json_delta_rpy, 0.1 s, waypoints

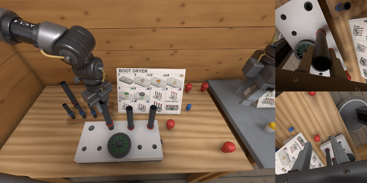R 409 -270 426, 1 0 -100, -99 14 -1, 40. L 422 207 263, -1 -2 -100, 88 -48 0, 31. Base. Camera 129 11 696, 68 10 -73, 14 -99 0

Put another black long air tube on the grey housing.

{"right": {"position": {"x": 0.5, "y": 0.5, "z": -0.6}, "rotation": {"roll": -0.2, "pitch": 0.4, "yaw": -0.1}}, "left": {"position": {"x": -3.3, "y": -5.8, "z": -13.1}, "rotation": {"roll": -1.9, "pitch": 1.4, "yaw": 0.0}, "grip": 0.00}, "base": {"forward": 0.1, "left": 0.0, "turn_left": 0.0}}
